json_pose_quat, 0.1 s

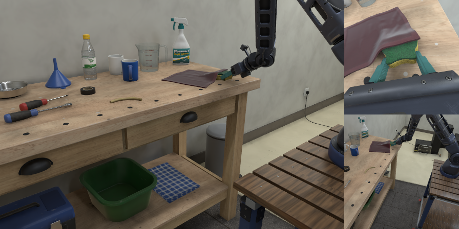R 857 -303 655, 83 10 -55, 12 -99 0, 64. Camera -74 772 1021, 73 -57 -38, -62 -79 0
{"arm": {"position": [0.857, -0.303, 0.655], "rotation": [0.030, -0.880, -0.052, -0.471], "gripper": 0.064}}

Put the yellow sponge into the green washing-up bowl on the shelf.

{"arm": {"position": [0.824, -0.307, 0.665], "gripper": 0.061}}
